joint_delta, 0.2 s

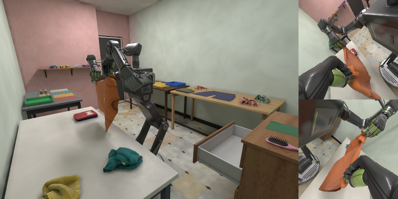R joints 72 49 -27 120 116 -102 -14, 323 -173 1190, 4 0 -100, 1 100 0, 0, tips 16 40 125, 21 52 126, 5 49 126, -13 47 121, -28 49 110. L joints 91 38 -38 112 117 -100 -4, 322 108 1259, 4 1 -100, 0 100 1, 0, tips 14 -38 125, 21 -52 126, 5 -53 127, -13 -47 121, -28 -49 110. Torso joints 457. Base. Camera 765 1154 1370, -59 -76 -27, -79 61 -2

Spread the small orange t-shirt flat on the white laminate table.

R487493491483469502467500t505540478i498477489m500488493r500500500l500500500 L484497495487476502465500t506457476i498523488m500515492r500500500l500499500 B500500500
